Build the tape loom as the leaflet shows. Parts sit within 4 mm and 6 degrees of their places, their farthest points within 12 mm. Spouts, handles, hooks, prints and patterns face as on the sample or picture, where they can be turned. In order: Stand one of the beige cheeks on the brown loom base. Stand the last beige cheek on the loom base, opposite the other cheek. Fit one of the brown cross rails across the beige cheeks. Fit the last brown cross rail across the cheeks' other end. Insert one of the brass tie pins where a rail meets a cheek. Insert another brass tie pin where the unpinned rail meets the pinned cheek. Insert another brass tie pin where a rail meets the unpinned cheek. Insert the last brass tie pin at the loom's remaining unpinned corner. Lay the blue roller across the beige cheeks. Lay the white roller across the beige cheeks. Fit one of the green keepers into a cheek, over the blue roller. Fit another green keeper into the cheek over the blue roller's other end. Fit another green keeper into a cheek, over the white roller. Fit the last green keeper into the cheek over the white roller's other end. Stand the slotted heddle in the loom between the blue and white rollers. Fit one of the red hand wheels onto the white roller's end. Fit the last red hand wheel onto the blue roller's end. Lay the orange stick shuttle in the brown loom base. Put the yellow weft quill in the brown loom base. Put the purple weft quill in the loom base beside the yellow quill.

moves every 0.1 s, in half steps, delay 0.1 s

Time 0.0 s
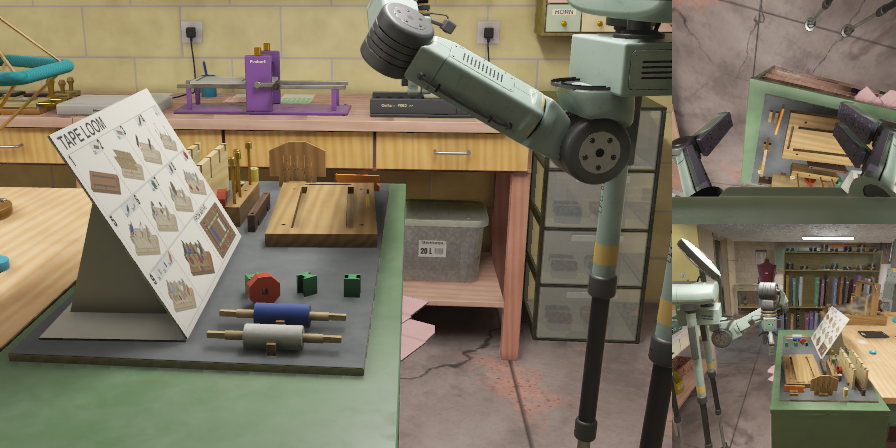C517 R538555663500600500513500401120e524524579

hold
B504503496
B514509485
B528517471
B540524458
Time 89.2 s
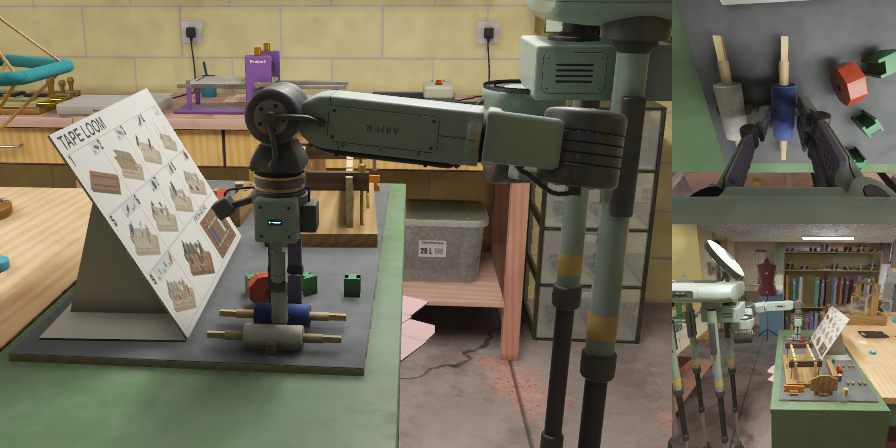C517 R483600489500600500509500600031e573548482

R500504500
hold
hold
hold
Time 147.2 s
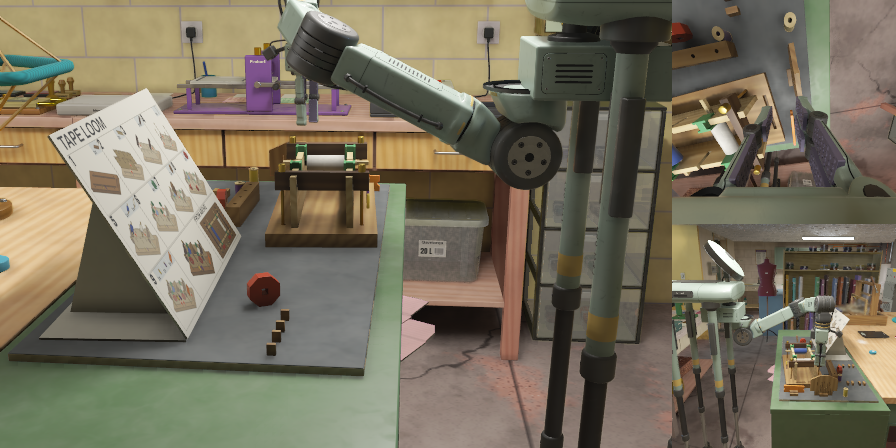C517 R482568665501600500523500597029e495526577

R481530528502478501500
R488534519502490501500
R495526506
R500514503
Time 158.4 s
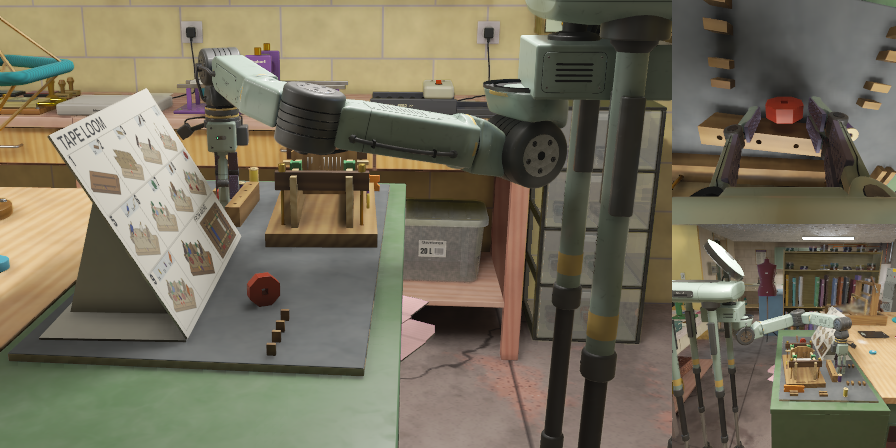C517 R446600622500600500495500600056e490549544

hold
hold
hold
hold
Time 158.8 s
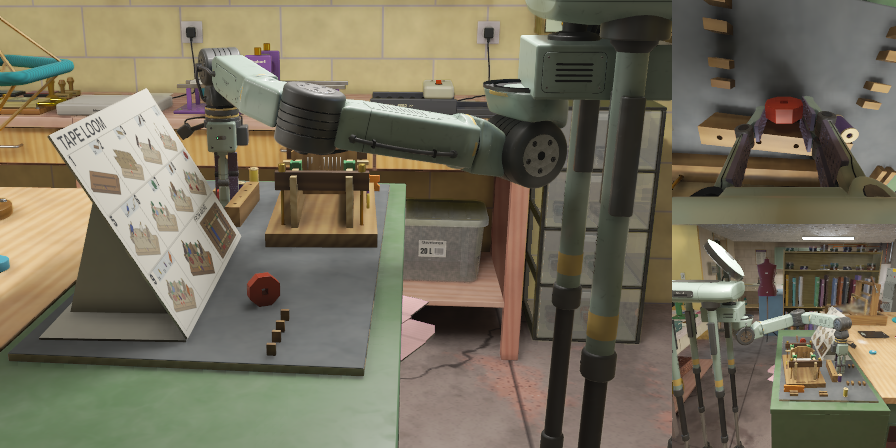C517 R446600622500600500495500600042e490549544

hold
hold
R500498500
R500486500
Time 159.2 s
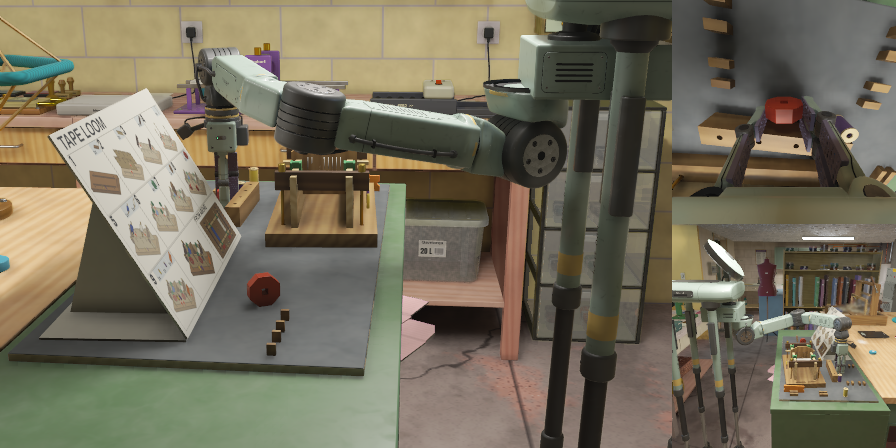C517 R446600622500600500495500600042e490549544

R500468500
R506440502
R514416501
R533406502500502500500
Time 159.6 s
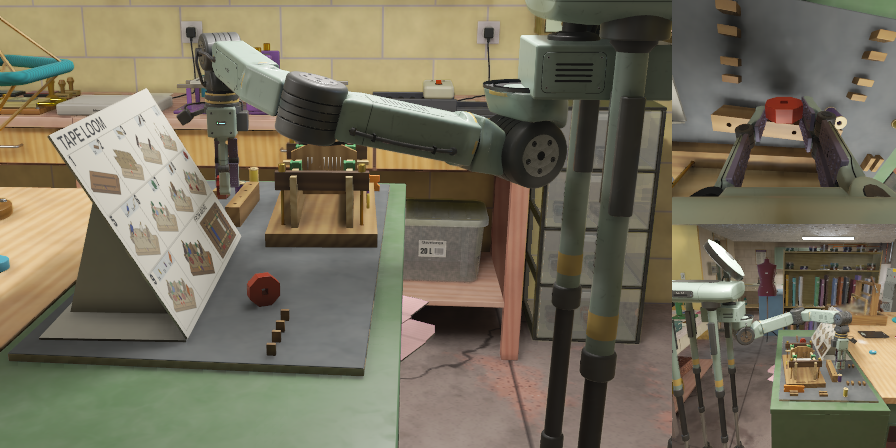C517 R447590623500600500495500600042e491546545

R554408505503502500500
R572420507503502500500
R588430506503502500500
R598446508502502497500e517476480
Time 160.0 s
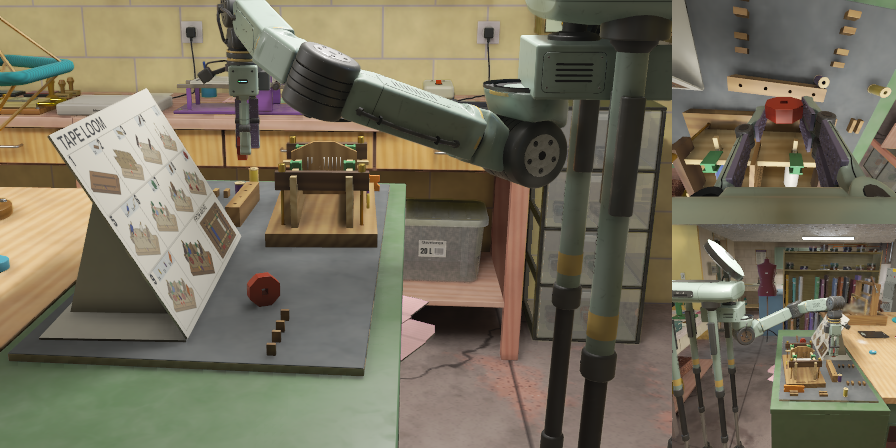C517 R459572624499600502496498600042e495536543

R604456508502502497500
R608466508502504497500
R611472508504504498500
R614482510
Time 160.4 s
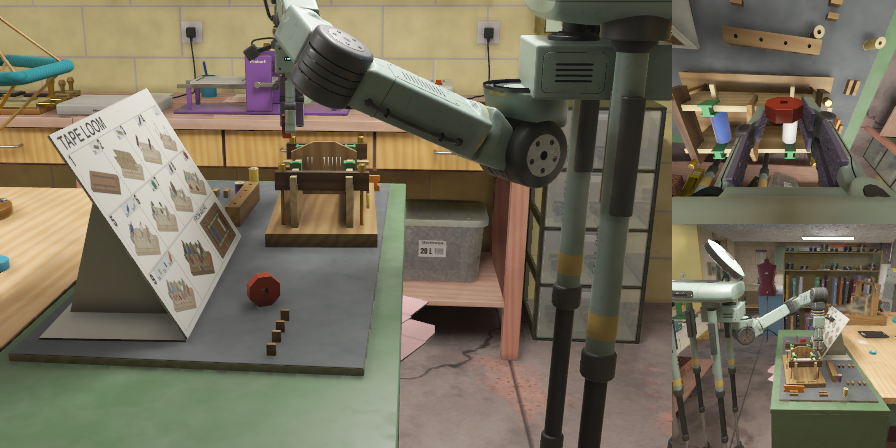C517 R482563625499600504499496600042e499530539

R613490509502502497500
R614500510504502498500e509490494
R608514508e505494496
R598534508504502498500e497504500
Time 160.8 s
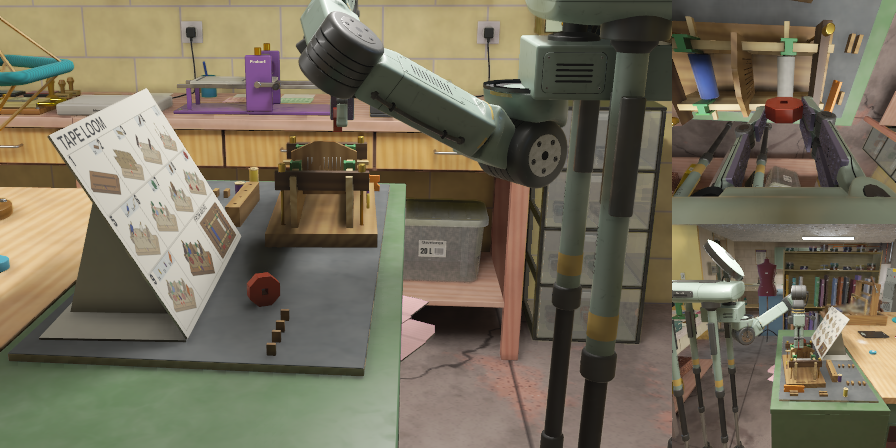C517 R505562627499600507500493600042e502526537

R580550507e477534510
R556566505502502497500e470550510
R533572502e479540504
R519562502
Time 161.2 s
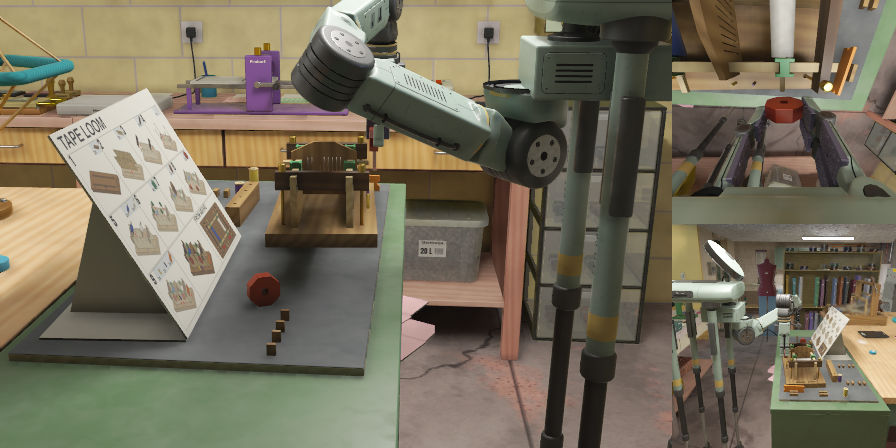C517 R520573629500600508501492600042e499530538

R509546502
R500528500
R500516500
R500506500
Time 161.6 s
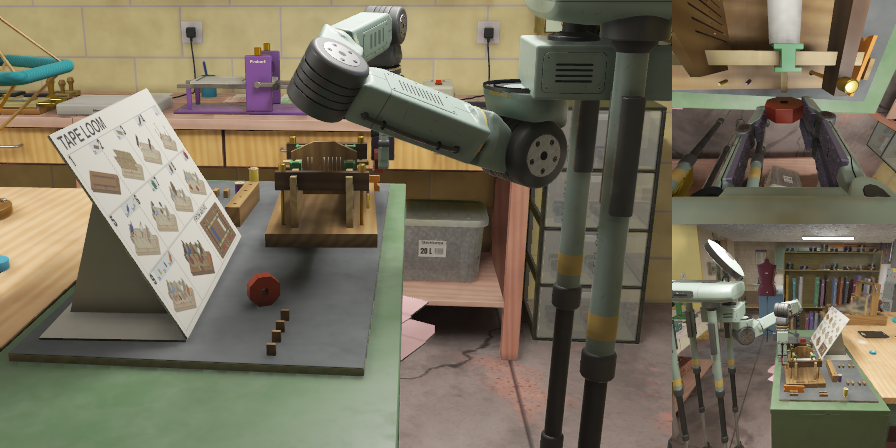C517 R522582629501600508501492600042e497534538

hold
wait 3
R496500499502500501500
R492502501
R490502500
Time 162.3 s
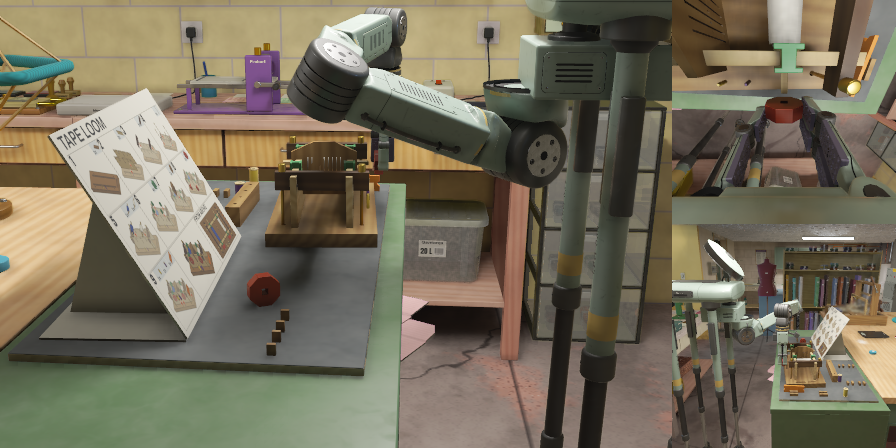C517 R522582629500600509501491600042e497535537

R489500502
R487500500
R486500499
R483500500497500500500
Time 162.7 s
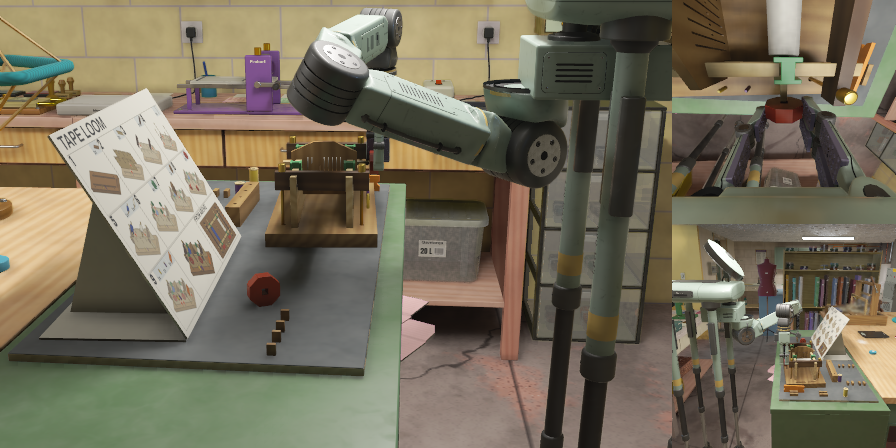C517 R519582629500600509502491600042e497536537

R482500501494500501500
R479500502489500502500
R476500502489500502500
R476500502
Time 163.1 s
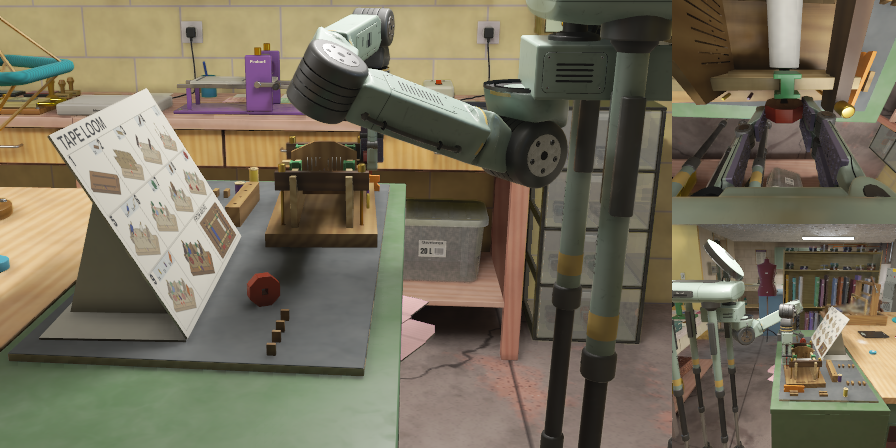C517 R516582629501600505502495600042e497535539

R482500501
R493500500
R503500500499500502500
R506500499
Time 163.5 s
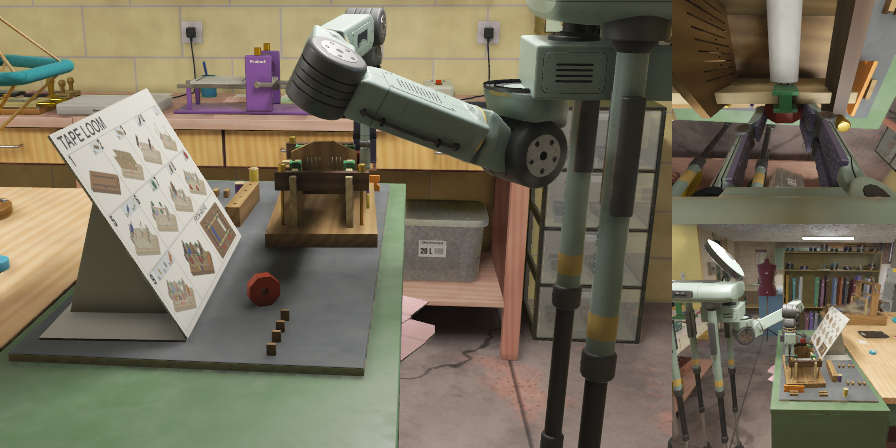C517 R513582629500600502502498600042e497534540

hold
hold
hold
R502500501492500501500
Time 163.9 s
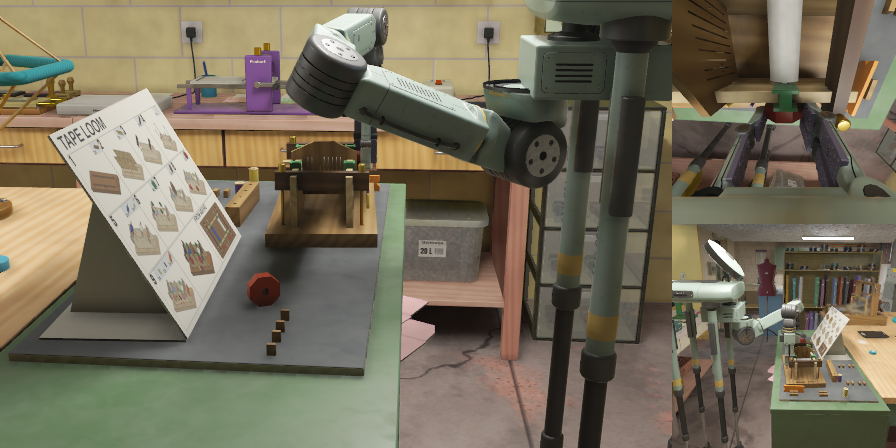C517 R513582629500600502502498600042e497533540

R502500501484500501510
R502500501487500500505
hold
hold
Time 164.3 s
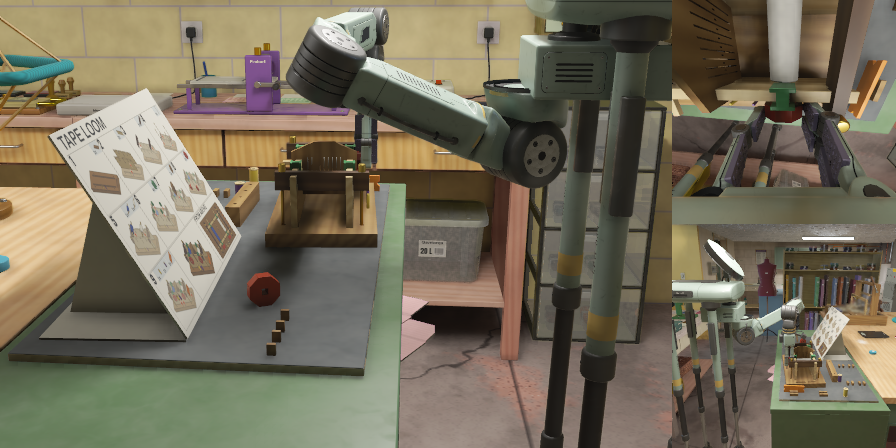C517 R514583629499600494502506600047e497530545

R500496500
R500486500
R500472500e500498503
R500450500e504488505
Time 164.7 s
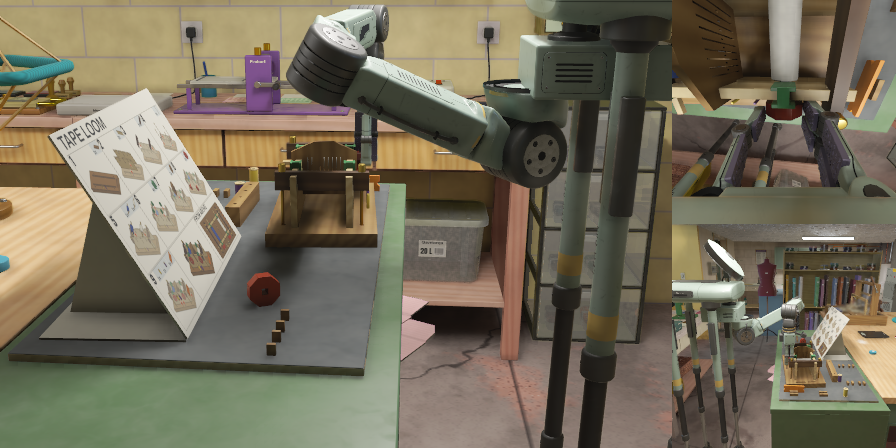C517 R514580629499600494502506600047e497530545

R500432500
R500430500
R500442500
R500460500
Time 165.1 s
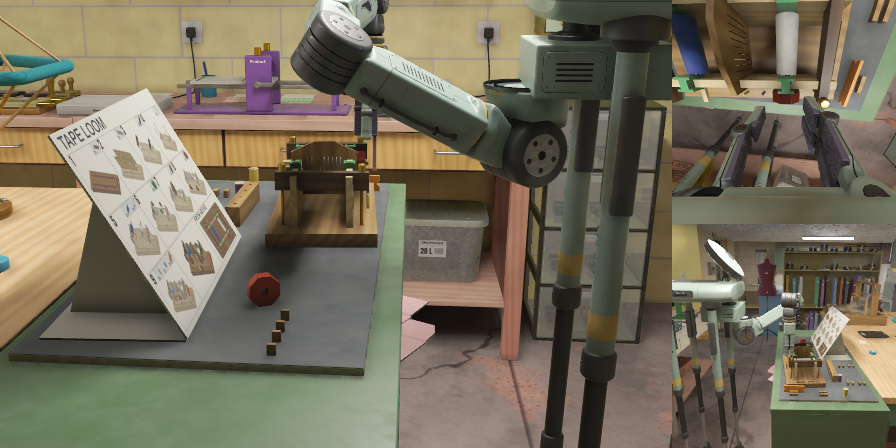C517 R514567629499600494502506600047e498526545

R500476500
R500490500
hold
R500500500
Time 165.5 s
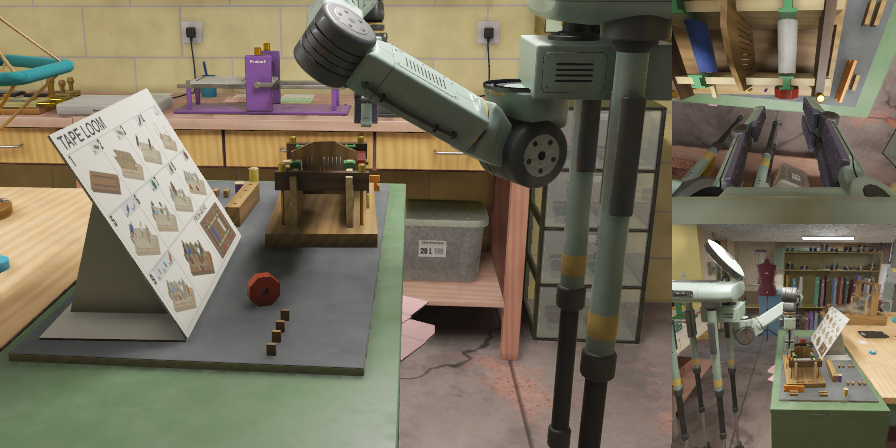C517 R514562629499600494502506600047e500523546

hold
B499500500
B492505500
B481515500
B470525500
B464529500
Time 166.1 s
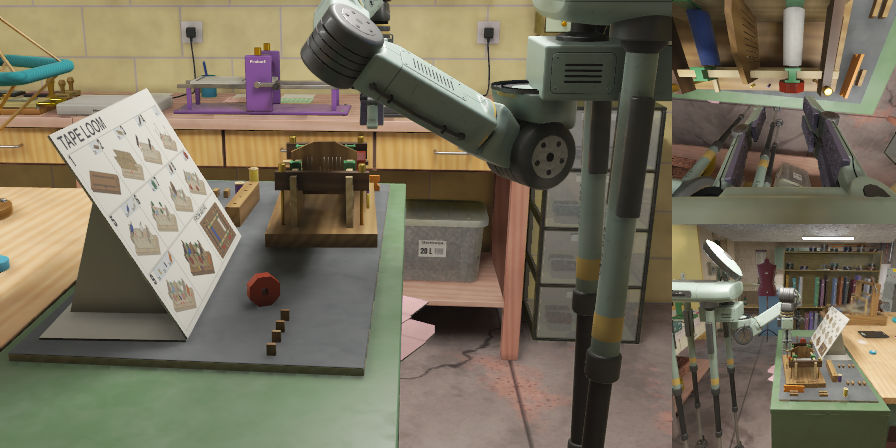C517 R518563625499600494502506600047e503523544

B465528500
B471523500
B484513500
hold
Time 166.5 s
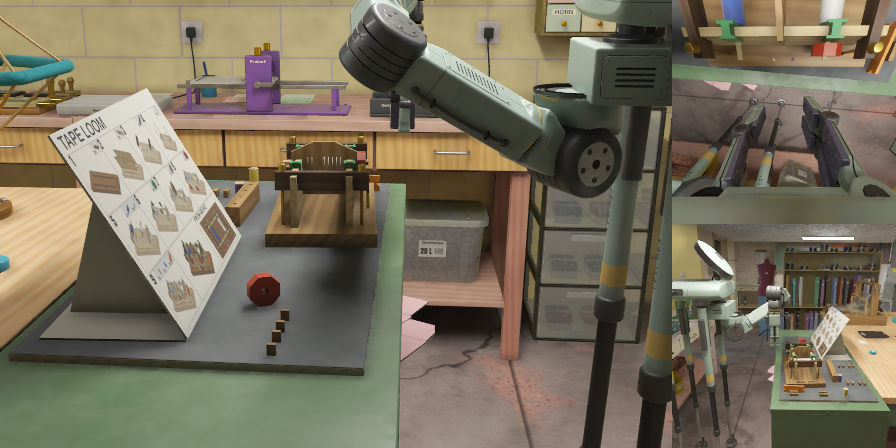C517 R531562612499600494502506600047e516523531

hold
hold
hold
hold
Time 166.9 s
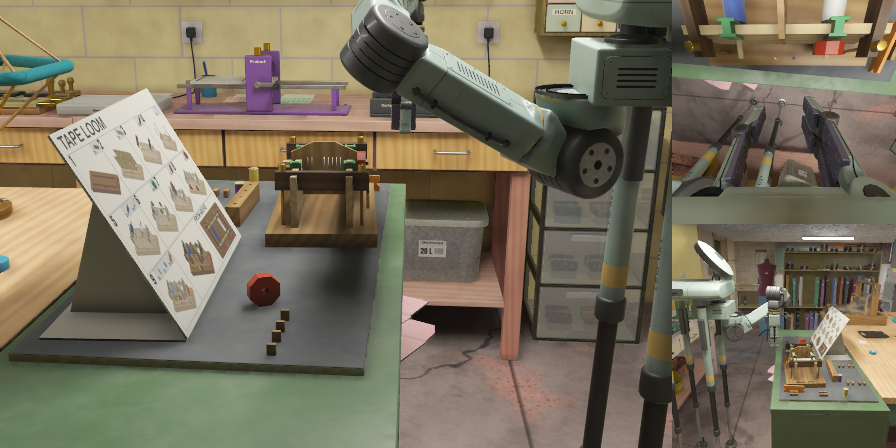C517 R531563613499600494502506600047e517523530

hold
R496488495500500500518
R494476485500502500500
R481474461502508501500
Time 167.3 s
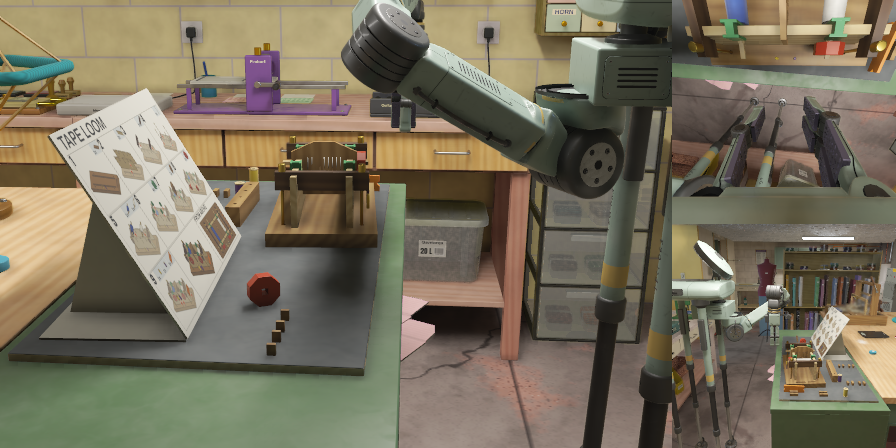C517 R530561612499600494502506600051e517523530

R468484436503514502500
R456496415505522504500
R450508406505528506500e532538399
R450518406505532506500e556522392
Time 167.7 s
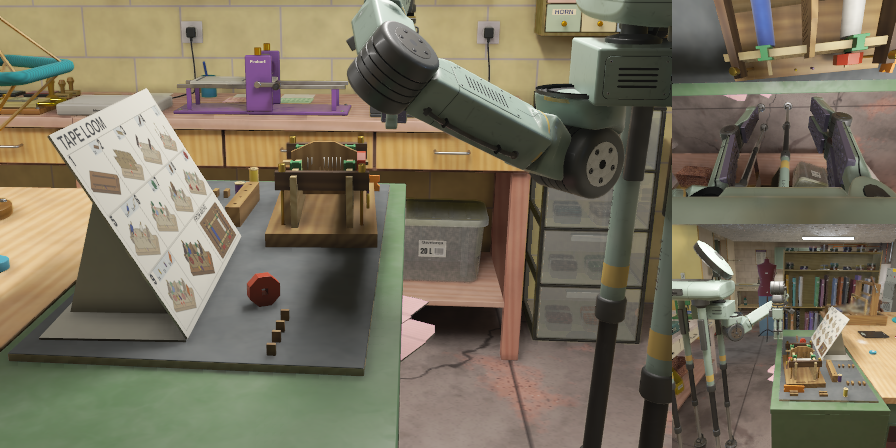C517 R523558598496600498515503599065e519528518

R452520404505534506500e567522393
R452520404505534506500e575522399
R450522403505534506500e588514406
R452522404505532506500e585518419
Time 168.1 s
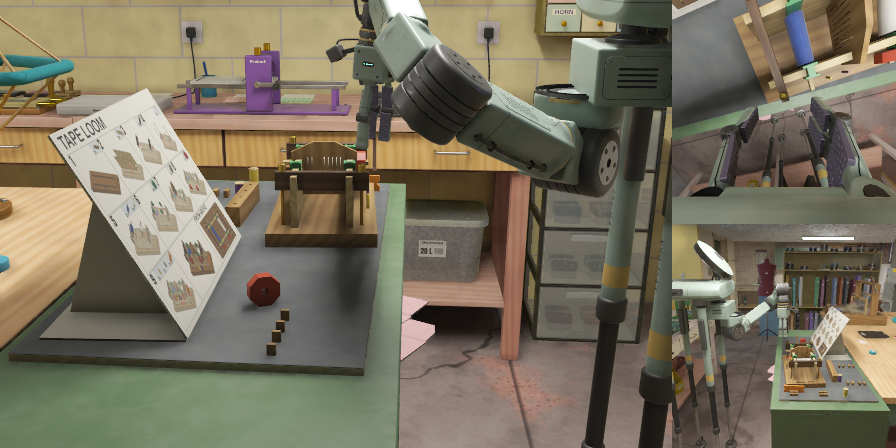C517 R513563577492600504538500593065e533534495

R451522401505534506500e582528426
R452520404505534506500e577528440
R452520404505534506500e573528449
R450520403505534506500e569524457
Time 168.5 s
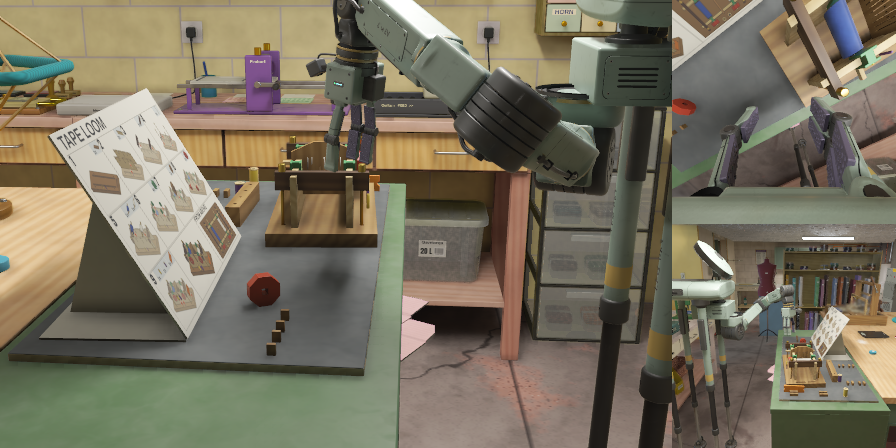C517 R503567557489599511559498581065e550539479

R452520404505534506500e553534465
R452522404504534508500e542534474
R450522403506534509500e538530479
R450522403507534508500e525536484
